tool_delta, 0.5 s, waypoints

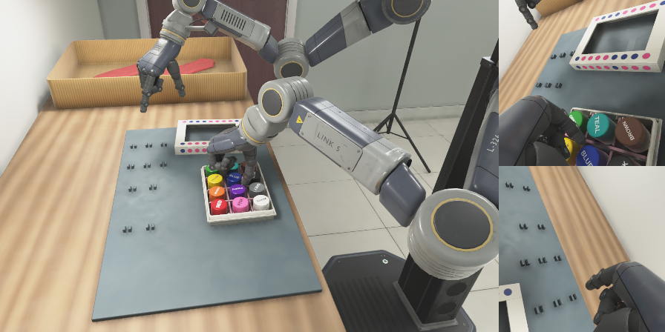R -197 402 842, 0 100 1, -64 0 -77, 71, tips 15 -12 123, 15 105 123, 6 44 75, -10 41 66, -21 39 60. L -19 464 629, 0 100 0, 82 0 -57, 24, tips 15 -20 124, 15 -74 125, 6 -44 74, -10 -40 66, -21 -39 59. Base. Camera 513, 1 57 82, 100 -3 0

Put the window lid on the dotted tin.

R503481514500516488476t500514501i500483502m500500500l500500500 L508493479500502490516t500514500i500487500m500500500r500500500l500500499 B500500500
